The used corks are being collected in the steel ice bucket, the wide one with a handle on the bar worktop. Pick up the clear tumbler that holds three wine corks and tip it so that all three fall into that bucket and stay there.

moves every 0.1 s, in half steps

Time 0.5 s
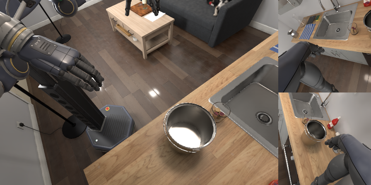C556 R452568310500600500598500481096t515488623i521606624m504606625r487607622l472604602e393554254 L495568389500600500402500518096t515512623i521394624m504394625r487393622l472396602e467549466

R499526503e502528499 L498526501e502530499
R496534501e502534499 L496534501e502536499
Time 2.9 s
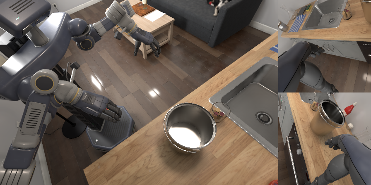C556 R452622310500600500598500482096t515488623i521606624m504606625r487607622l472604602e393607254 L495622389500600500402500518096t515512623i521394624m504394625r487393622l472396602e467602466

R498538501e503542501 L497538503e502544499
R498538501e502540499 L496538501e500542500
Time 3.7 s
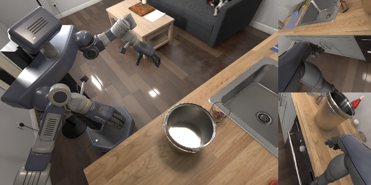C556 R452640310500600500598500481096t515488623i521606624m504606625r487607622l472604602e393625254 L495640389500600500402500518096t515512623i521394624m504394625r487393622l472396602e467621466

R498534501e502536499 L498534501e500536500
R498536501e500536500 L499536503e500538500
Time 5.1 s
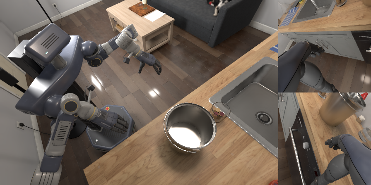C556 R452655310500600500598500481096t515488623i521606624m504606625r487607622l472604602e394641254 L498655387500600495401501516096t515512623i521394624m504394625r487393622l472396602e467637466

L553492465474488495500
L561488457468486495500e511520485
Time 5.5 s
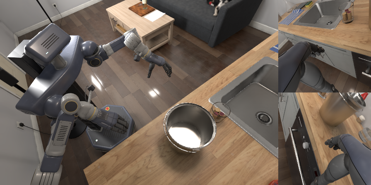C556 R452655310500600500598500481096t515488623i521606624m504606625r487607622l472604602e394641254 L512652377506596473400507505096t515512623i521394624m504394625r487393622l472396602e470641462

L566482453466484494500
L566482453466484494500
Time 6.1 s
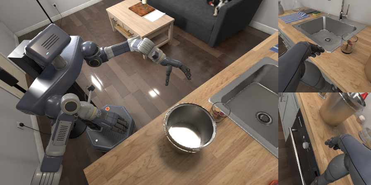C556 R452655310500600500598500481096t515488623i521606624m504606625r487607622l472604602e394641254 L535645360519578441402511483096t515512623i521394624m504394625r487393622l472396602e475648451

L562484455466484494500
L559486454465484492500e510520460
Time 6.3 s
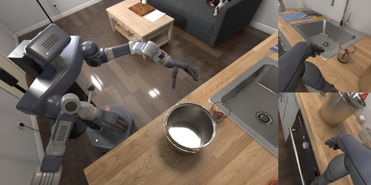C556 R452655310500600500598500482096t515488623i521606624m504606625r487607622l472604602e394641254 L543643354525569432404511476096t515512623i521394624m504394625r487393622l472396602e476651446

L559490454465484492500e507520457
L558494456466484494500e506522453
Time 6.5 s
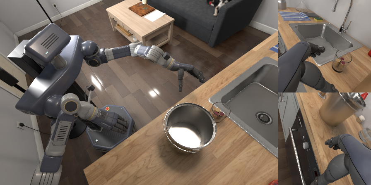C556 R452655310500600500598500481096t515488623i521606624m504606625r487607622l472604602e393641254 L550642349530560426405510469096t515512623i521394624m504394625r487393622l472396602e477652441

L558500456466484494500e504524449
L556500455466484494500e501520448
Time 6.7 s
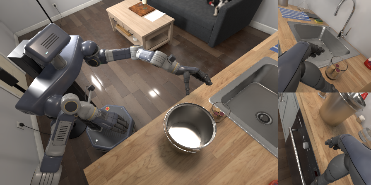C556 R452655310500600500598500481096t515488623i521606624m504606625r487607622l472604602e393641254 L557642344536549421408507463096t515512623i521394624m504394625r487393622l472396602e478655436

L554508456466484494500
L551510459466484494500
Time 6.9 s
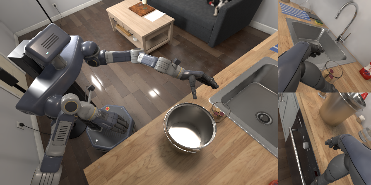C556 R452655310500600500598500481096t515488623i521606624m504606625r487607622l472604602e393641254 L563643338542538417410504457096t515512623i521394624m504394625r487393622l472396602e478657430

L540514465472488494500
L529512476479490495500
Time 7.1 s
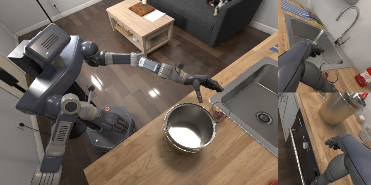C556 R452655310500600500598500481096t515488623i521606624m504606625r487607622l472604602e393641254 L568644335545529416412502453096t515512623i521394624m504394625r487393622l472396602e477660424

L513506489487494499500
L502500499
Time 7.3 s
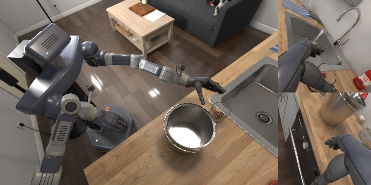C556 R452655310500600500598500481096t515488623i521606624m504606625r487607622l472604602e393641254 L569645333547526416413500451096t515512623i521394624m504394625r487393622l472396602e477661421

hold
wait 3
L497496503
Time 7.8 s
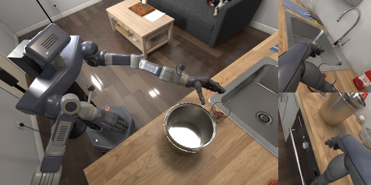C556 R452655310500600500598500481096t515488623i521606624m504606625r487607622l472604602e393641254 L569645334547526416413500451096t515512623i521394624m504394625r487393622l472396602e477661421

L495496504
hold
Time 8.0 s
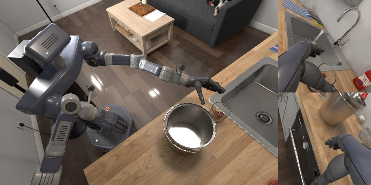C556 R452655310500600500598500481096t515488623i521606624m504606625r487607622l472604602e393641254 L569644334547526416413500451096t515512623i521394624m504394625r487393622l472396602e477661421

hold
hold
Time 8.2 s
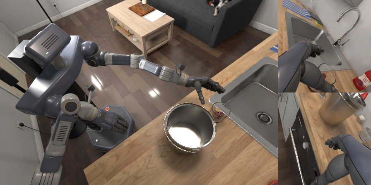C556 R452655310500600500598500481096t515488623i521606624m504606625r487607622l472604602e393641254 L569644334547526416413500451096t515512623i521394624m504394625r487393622l472396602e477661421

L511516496497500499500
L525538486494500496500
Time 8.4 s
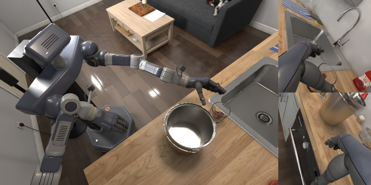C556 R452655310500600500598500481096t515488623i521606624m504606625r487607622l472604602e393641254 L571647333547524415413500451096t515512623i521394624m504394625r487393622l472396602e477661420

L534556476492500495500
L533566468492498495500t500496501i500504501m500504500r500504500l500503502e485512450
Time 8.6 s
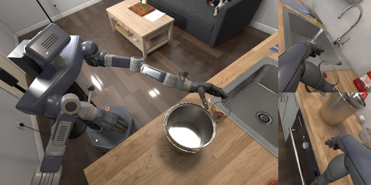C556 R452655310500600500598500481096t515488623i521606624m504606625r487607622l472604602e393641254 L575654330548521415413500451096t515512623i521394624m504394625r487393622l472396602e476664416

L526560468492498495500m500505500r500505500
L519548471i500505501m500505500r500505500l500503502
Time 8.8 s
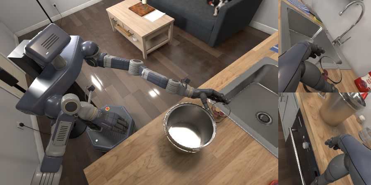C556 R452655310500600500598500481096t515488623i521606624m504606625r487607622l472604602e393641254 L578660326548518414413500451095t515508624i521398625m504398625r488398622l472398604e474664410

L513536478t500495501m500501500r500503500l500502501
L509524484t500491502i500504501m500501500
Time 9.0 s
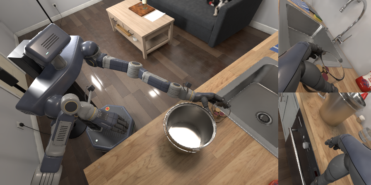C556 R452655310500600500598500481096t515488623i521606624m504606625r487607622l472604602e393641254 L580664323548517414413500451091t515506625i521400626m504399625r488399622l472400605e472663404

L503512492t500497501i500501500m500501500
L498502501t500495501i500503500m500502500
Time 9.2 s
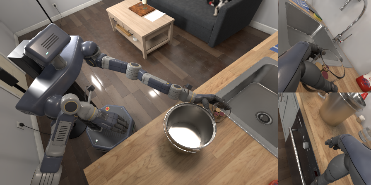C556 R452655310500600500598500481096t515488623i521606624m504606625r487607622l472604602e393641254 L580665322548517414413500451087t515503625i521402626m504399625r488400622l472400605e471662400

L498500505500500500500t500493501i500503501m500503501r500505500l500504502
Lt500491501i500504501m500503500
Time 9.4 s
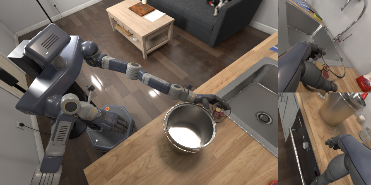C556 R452655310500600500598500481096t515488623i521606624m504606625r487607622l472604602e394641254 L580665322548517414413500451082t516499626i521404626m504401626r488402622l472402606e471662400

Lt500486501i500507501m500504500
Lt500483501i500508501m500504500
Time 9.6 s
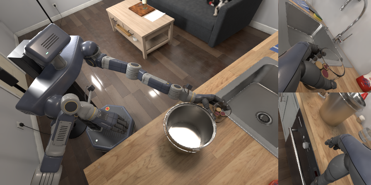C556 R452655310500600500598500481096t515488623i521606624m504606625r487607622l472604602e394641254 L580665322548518414413500451074t516494626i521407627m504404625r488404622l472404607e471662400

Lt500485500i500507501
Lt500485499i500509500m500504500r500503500l500502501
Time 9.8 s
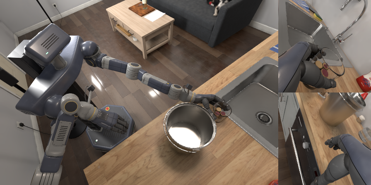C556 R452655310500600500598500481096t515488623i521606624m504606625r487607622l472604602e393641254 L580665322548518414413500451072t516492627i521406627m504405626r488404622l472404607e471662400

Li500511501
Lt500486499i500512501m500504500r500503500
Lt500485499i500512501m500504500r500503500l501502501
Li499512500m500504500
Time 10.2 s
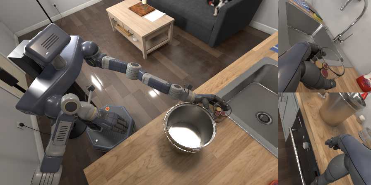C556 R452655310500600500598500481096t515488623i521606624m504606625r487607622l472604602e394641254 L580665322548518414413500451070t516493626i521408626m504408626r488408621l473407608e471662400

Lt500483499l500502501
Lm500504500r500503500
L493496503
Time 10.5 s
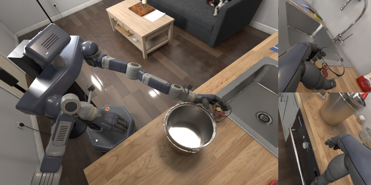C556 R452655310500600500598500481096t515488623i521606624m504606625r487607622l472604602e393641254 L580665322548518414413500451069t516492626i520408626m504408626r488408621l472408608e471662400

Lt501482498i500512500r500503500l500501500
hold
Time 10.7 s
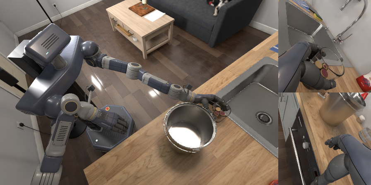C556 R452655310500600500598500481096t515488623i521606624m504606625r487607622l472604602e393641254 L580665322548518414413500451069t515492626i520409626m504408626r488409621l472409608e471662401

hold
hold
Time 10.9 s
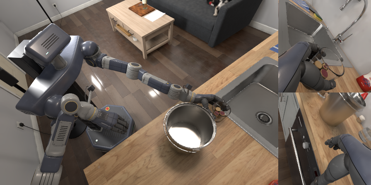C556 R452655310500600500598500481096t515488623i521606624m504606625r487607622l472604602e393641254 L580665322548518414413500451069t515493625i521409626m504408626r487409621l472409608e471662401

hold
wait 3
L494474507
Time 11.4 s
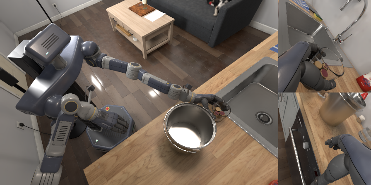C556 R452655310500600500598500481096t515488623i521606624m504606625r487607622l472604602e393641254 L580665322548518414413500451069t515493625i520409626m504408626r487409621l472409608e471662401

L490448512
L487420516
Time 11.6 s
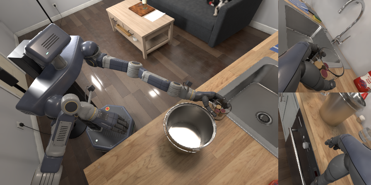C556 R452655310500600500598500481096t515488623i521606624m504606625r487607622l472604602e393641254 L579658323548518414413500451069t515493625i520409626m504408626r487409621l472409608e472662404

L486402518
L481392518503502497500e512458521
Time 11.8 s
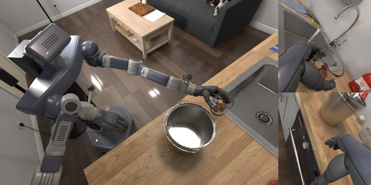C556 R452655310500600500598500482096t515488623i521606624m504606625r487607622l472604602e393641254 L578647325548518414413500451069t515493625i520409626m504408626r487409621l472409608e473659406

L478392515509504495500e509452518
L475392514516506492500e506444510
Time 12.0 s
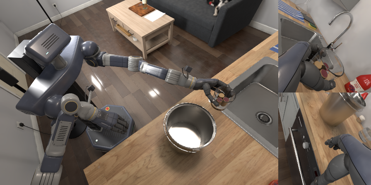C556 R452655310500600500598500481096t515488623i521606624m504606625r487607622l472604602e393641254 L575635326547520414412505453069t515493625i520409626m504408626r487409621l472409608e475654409

L472392511524510489500
L470400505529512487500
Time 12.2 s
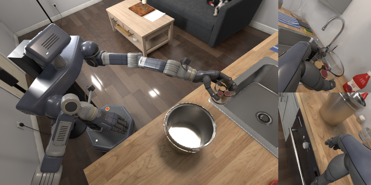C556 R452655310500600500598500481096t515488623i521606624m504606625r487607622l472604602e393641254 L572624327545527415411513457069t515493625i520409626m504408626r487409621l472409608e475648410

L467410498530512484500
L463422493532512483500
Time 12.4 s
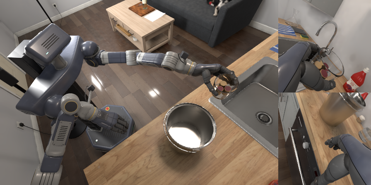C556 R452655310500600500598500481096t515488623i521606624m504606625r487607622l472604602e393641254 L569615326543535416410523464069t515493625i520409626m504408626r487409621l472409608e474642409

L459430488532512483500t503481499r500503500
L459442483531510482500
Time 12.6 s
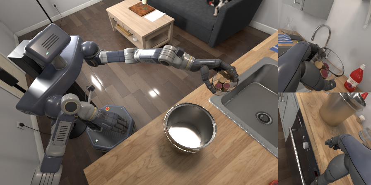C556 R452655310500600500598500481096t515488623i521606624m504606625r487607622l472604602e393641254 L565608324541542419410533471069t516493625i520409626m504408626r487409621l472409608e473637408

L457454478531512482500
L456466474530512482500
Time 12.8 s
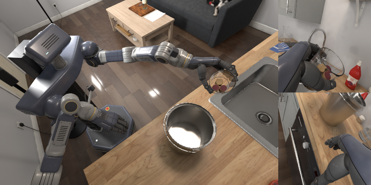C556 R452655310500600500598500481096t515488623i521606624m504606625r487607622l472604602e393641254 L560604321541549423411542480069t516493625i520409626m504409626r487410621l472409608e471633406

L452476471530512482500
L451486467531512480500
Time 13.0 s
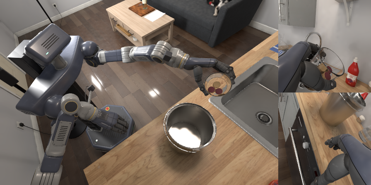C556 R452655310500600500598500481096t515488623i521606624m504606625r487607622l472604602e394641254 L555603318541555427414550489069t516493625i520409626m504409626r487410621l472409608e470631405

L452496465531512480500
L452506463529512480500
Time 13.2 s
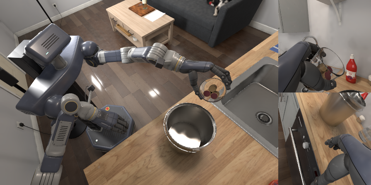C556 R452655310500600500598500481096t515488623i521606624m504606625r487607622l472604602e394641254 L550603313542560432418557499069t517493625i520409626m504409626r487410621l472409608e469631403

L452514465527512481500e500502494
L461520470524510484500t499481499m500503499e499500498
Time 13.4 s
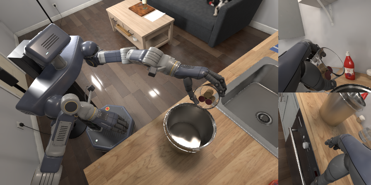C556 R452655310500600500598500481096t515488623i521606624m504606625r487607622l472604602e394641254 L545605309544564437422562509069t517493625i520410626m504409626r487410621l472409608e469631403

L471518479518508487500e501504497
L482510492510504492500
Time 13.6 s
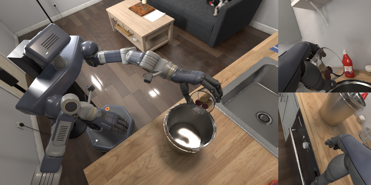C556 R452655310500600500598500481096t515488623i521606624m504606625r487607622l472604602e394641254 L543607307545566439425565515069t516493625i520410626m504409625r487410621l472409608e469631403

L494502500
hold
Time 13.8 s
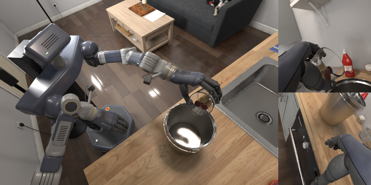C556 R452655310500600500598500481096t515488623i521606624m504606625r487607622l472604602e394641254 L543608307545566440425565515069t516493625i520410626m504409625r487410621l472409608e469632403

hold
L495496504510502494500
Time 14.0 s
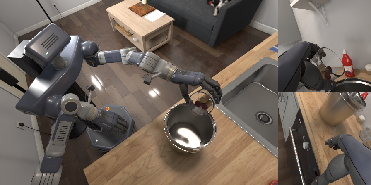C556 R452655310500600500598500481096t515488623i521606624m504606625r487607622l472604602e394641254 L543608307545566440426565516069t516493625i520410626m504409625r487410621l472409608e469632403

L494496502520504486500
L494494500525504482500
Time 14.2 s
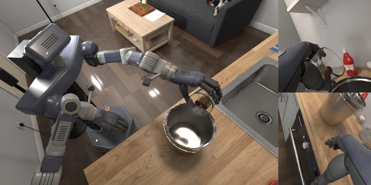C556 R452655310500600500598500481096t515488623i521606624m504606625r487607622l472604602e394641254 L543608307549569446430568523069t516493625i520410626m504409625r487410621l472409608e469631402

L494496500526504479500
L494498500528506478500
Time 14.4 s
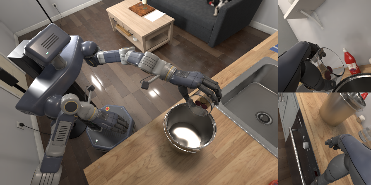C556 R452655310500600500598500481096t515488623i521606624m504606625r487607622l472604602e394641254 L543608307553570452436570531069t516493625i520410626m504409625r487410621l472409608e468630401

L493500498530506478500
L492502497530504478500
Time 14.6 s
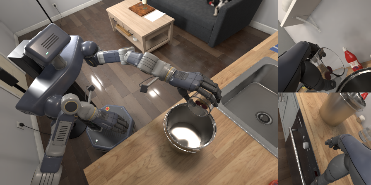C556 R452655310500600500598500481096t515488623i521606624m504606625r487607622l472604602e394641254 L543608306558571459443571541069t516493625i520410626m504409625r487410621l472409608e468629401

L490504495528504478500
L490504497528504478500t498480499i501510501
